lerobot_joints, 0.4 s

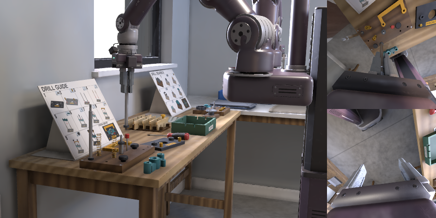R joints 92 3 19 126 0 32 13, 51 -462 305, 0 0 -100, 96 -27 0, 94. L joints -20 42 3 90 -1 45 159, 494 34 262, 1 1 -100, -67 -74 -1, 11. Torso joints 868. Base. Camera -82 1331 407, 32 -94 -15, -95 -32 2
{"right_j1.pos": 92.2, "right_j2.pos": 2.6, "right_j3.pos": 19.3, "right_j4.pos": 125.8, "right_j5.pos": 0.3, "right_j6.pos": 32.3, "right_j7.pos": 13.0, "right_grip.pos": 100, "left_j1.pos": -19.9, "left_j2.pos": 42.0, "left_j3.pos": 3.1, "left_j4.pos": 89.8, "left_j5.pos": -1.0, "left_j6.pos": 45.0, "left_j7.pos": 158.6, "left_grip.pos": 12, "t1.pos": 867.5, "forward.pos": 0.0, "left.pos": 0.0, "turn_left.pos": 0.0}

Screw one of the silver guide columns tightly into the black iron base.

{"right_j1.pos": 92.3, "right_j2.pos": 2.6, "right_j3.pos": 19.3, "right_j4.pos": 125.8, "right_j5.pos": 0.3, "right_j6.pos": 32.3, "right_j7.pos": 12.9, "right_grip.pos": 100, "left_j1.pos": -33.8, "left_j2.pos": 43.3, "left_j3.pos": 3.7, "left_j4.pos": 87.9, "left_j5.pos": -0.4, "left_j6.pos": 44.6, "left_j7.pos": 157.9, "left_grip.pos": 0, "t1.pos": 867.6, "forward.pos": -0.1, "left.pos": 0.1, "turn_left.pos": 0.0}
